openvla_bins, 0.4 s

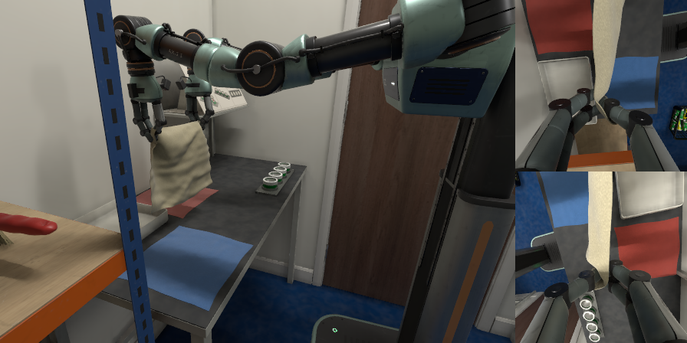R -178 -145 865, 1 98 21, -88 -9 46, 0, tips 0 -5 144, 12 1 147, -12 0 147. L -267 -94 714, 2 90 43, 88 19 -44, 0, tips 0 1 145, 12 -5 147, -12 -1 145. Base. Camera 1216, 3 -94 -34

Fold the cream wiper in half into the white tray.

128 128 128 128 128 128 0 128 128 128 128 128 128 128 128 128 128 128 128 128 128 128 0 128 128 128 128 128 128 128 128 128 128 128 128
